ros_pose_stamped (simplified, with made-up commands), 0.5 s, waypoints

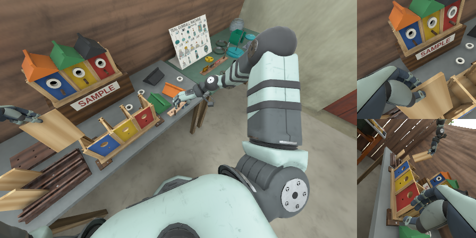R 480 -168 963, 8 33 -94, 19 92 34, 24, tips 13 21 104, 18 58 106, 3 58 105, -10 58 102. L 503 368 1102, -9 -50 -86, -84 -42 33, 5, tips 13 -35 104, 18 -53 106, 3 -52 105, -9 -32 50. Base. Camera 117 -24 1468, 50 -19 -85, -35 -94 0
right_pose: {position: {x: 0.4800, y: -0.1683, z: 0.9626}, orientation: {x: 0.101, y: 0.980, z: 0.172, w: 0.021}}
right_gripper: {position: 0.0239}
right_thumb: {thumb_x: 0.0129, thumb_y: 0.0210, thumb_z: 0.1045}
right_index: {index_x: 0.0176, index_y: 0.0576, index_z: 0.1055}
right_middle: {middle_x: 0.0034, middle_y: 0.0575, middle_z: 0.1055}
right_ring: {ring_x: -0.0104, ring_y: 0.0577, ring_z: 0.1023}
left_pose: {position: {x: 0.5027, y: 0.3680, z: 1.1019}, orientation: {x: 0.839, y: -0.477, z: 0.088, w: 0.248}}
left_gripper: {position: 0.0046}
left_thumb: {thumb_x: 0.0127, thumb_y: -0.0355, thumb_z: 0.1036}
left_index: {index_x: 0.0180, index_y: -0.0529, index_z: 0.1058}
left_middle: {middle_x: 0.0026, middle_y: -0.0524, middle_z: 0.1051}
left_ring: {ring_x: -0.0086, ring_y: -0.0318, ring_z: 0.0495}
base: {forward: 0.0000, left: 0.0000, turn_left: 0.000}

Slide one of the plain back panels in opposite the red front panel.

right_gripper: {position: 0.0243}
right_thumb: {thumb_x: 0.0128, thumb_y: 0.0202, thumb_z: 0.1045}
right_index: {index_x: 0.0176, index_y: 0.0576, index_z: 0.1054}
right_middle: {middle_x: 0.0034, middle_y: 0.0574, middle_z: 0.1053}
left_pose: {position: {x: 0.6214, y: 0.2080, z: 1.1088}, orientation: {x: 0.825, y: -0.488, z: 0.107, w: 0.262}}
left_gripper: {position: 0.0000}
left_thumb: {thumb_x: 0.0139, thumb_y: -0.0527, thumb_z: 0.0959}
left_index: {index_x: 0.0175, index_y: -0.0439, index_z: 0.1030}
left_middle: {middle_x: 0.0032, middle_y: -0.0453, middle_z: 0.1022}
left_ring: {ring_x: -0.0086, ring_y: -0.0319, ring_z: 0.0494}
base: {forward: 0.0000, left: 0.0001, turn_left: 0.000}
